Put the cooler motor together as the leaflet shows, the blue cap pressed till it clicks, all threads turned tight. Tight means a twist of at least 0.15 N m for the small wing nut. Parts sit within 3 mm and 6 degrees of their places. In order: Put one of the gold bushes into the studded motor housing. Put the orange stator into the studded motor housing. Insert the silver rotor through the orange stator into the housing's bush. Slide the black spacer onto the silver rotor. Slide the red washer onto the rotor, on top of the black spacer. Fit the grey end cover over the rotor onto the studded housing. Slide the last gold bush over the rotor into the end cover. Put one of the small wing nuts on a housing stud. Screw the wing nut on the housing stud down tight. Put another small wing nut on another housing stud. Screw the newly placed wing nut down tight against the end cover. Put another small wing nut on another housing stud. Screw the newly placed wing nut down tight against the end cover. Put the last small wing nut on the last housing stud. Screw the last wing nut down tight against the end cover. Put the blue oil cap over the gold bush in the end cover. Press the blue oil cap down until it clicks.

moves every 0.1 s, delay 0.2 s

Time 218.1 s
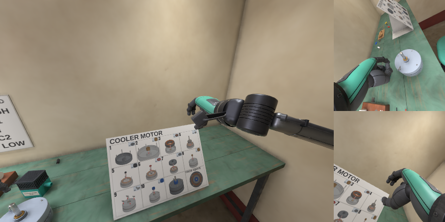C522 R524550347485582555479443579043t515518624i524575625m506575625r490540566l479539559e615546270 L351602312501600499425500434000t533422594i529390621m505460564r490462558l478462554e371553227

L500513499
L500505500
hold
L501500500
hold
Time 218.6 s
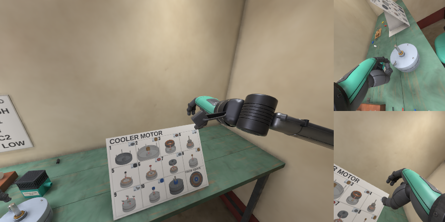C522 R524550347485582555479443579043t515518624i524575625m506575625r490540566l479539559e614546270 L349611311501600500423500436000t533422594i529390621m505460564r490462558l478462554e371556228

hold
L507505502
L514512504
L511515503
L504515500
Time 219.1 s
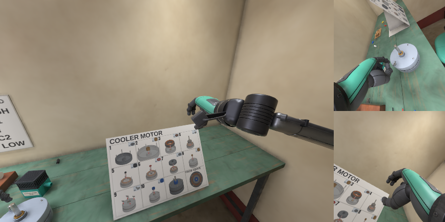C522 R524550347485582555479443579043t515518624i524575625m506575625r490540566l479539559e614546270 L351612311501600500423500436000t533422594i529390621m505460564r490462558l478462554e371556228

L504509494
L506503488
L502499485
L497499485
L491500488
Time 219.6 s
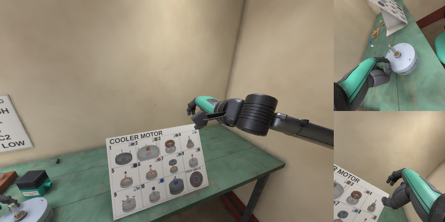C522 R524550347485582555479443579043t515518624i524575625m506575625r490540566l479539559e615546270 L355618310500600499423500436000t533422594i529390621m505460564r490462558l478462554e371554224

L486500493
L484500501i500503502
L486499507i499504502
L492493506500500501500i498505502
L498488504
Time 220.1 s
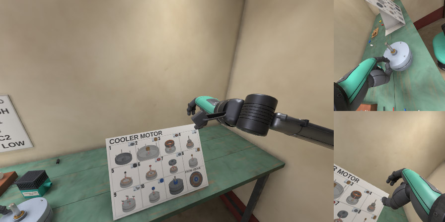C522 R524550347485582555479443579043t515518624i524575625m506575625r490540566l479539559e614546270 L350618306500600500423500436000t533422594i531387620m505460564r490462558l478462554e370553224

L509490510i496504502
L519498517i499500500
L515506514
L506511505i501498499
L504509495
